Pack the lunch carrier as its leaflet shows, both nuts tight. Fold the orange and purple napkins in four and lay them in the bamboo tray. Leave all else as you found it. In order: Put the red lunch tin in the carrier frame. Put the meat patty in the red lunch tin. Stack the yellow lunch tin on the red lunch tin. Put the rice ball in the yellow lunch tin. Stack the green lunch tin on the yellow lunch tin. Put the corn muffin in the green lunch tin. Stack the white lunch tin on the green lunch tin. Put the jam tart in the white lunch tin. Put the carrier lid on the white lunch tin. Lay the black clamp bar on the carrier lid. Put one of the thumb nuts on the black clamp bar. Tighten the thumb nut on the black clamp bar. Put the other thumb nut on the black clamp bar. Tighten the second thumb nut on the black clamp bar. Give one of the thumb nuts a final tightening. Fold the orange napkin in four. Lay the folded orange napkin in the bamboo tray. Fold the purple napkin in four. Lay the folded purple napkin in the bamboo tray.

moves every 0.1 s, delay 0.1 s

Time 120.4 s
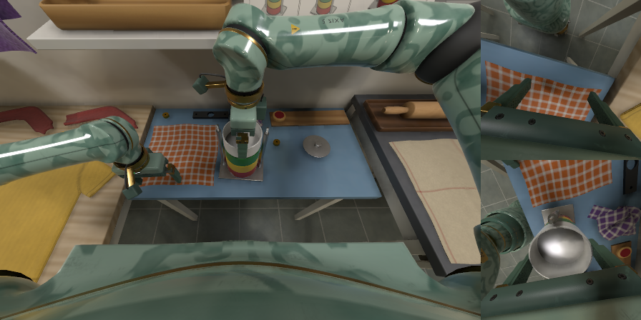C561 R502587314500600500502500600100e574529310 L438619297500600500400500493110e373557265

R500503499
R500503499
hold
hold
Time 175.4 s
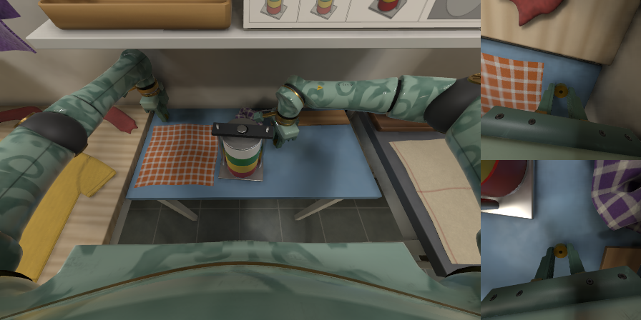C561 R535626337500600500471500596024e594548303 L423626369500600500499500600024e410563298

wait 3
R501496499
R501492498
R502488498
R504485497
R508483492
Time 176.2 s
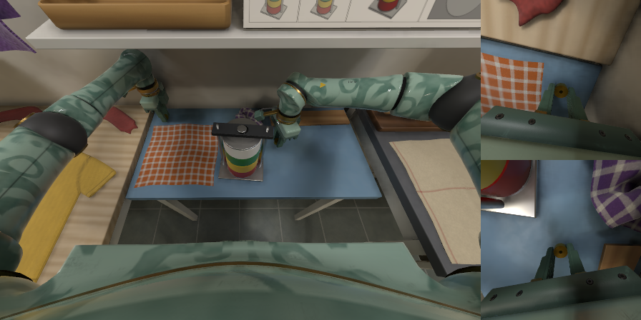C561 R535624337500600500471500596024e595546302 L423626369500600500499500600024e410563298

R512482485
R518483477
R522484470500499500500
R524485467
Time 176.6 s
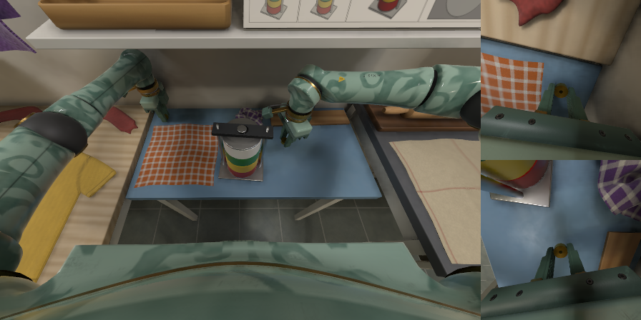C561 R541616331500600500471500596024e603541299 L423626370500600500499500600024e410563298

R524485468499498499500
R519483472499495499500
R512481477499493500500
R504480484499489500500
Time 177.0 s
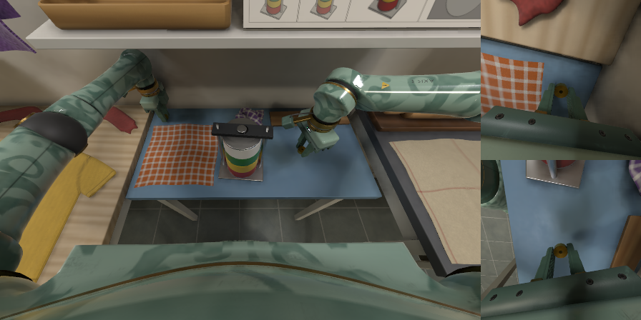C561 R550610318500600501468499595024e615537289 L423626369500600500499500600024e410563298

R498480489500485499500
R495480492500484499500
R494479493499484500500
R494479493499484500500
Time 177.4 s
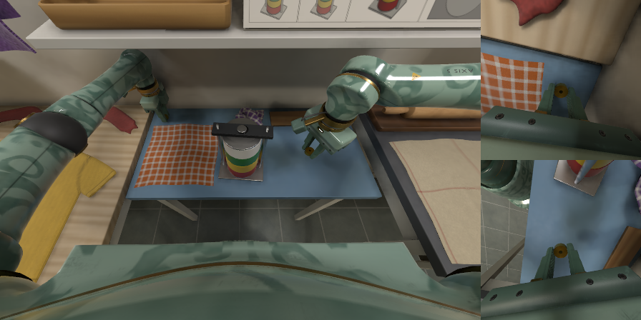C561 R551600312500600500448500585024e617531287 L423626369500600500499500600024e410563298

R494479493500483500500
R494479493500484500500
R494479493500484500500
R493480493500484500500
